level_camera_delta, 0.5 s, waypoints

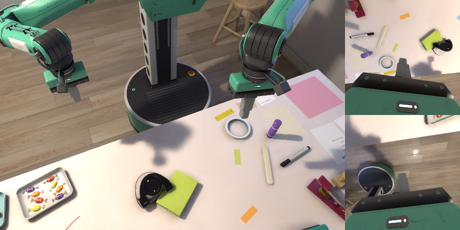R -305 640 524, 0 100 1, -90 0 -44, 0. L 202 568 412, -2 97 -23, -98 -7 -19, 0. Camera 808, 1 81 58, 100 -1 0

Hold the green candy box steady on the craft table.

R641544363500488499501 L415597420470520495501
